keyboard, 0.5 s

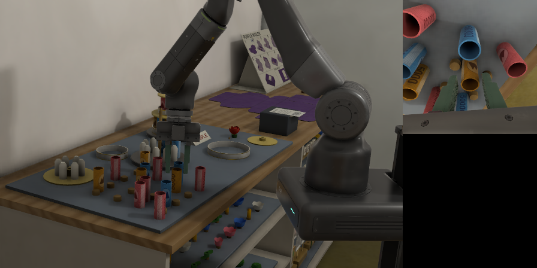R -37 522 1462, 0 98 -22, 100 0 2, 35. Base. Camera 595, 1 28 96, 100 -5 0

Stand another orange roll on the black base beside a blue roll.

> r6 x14
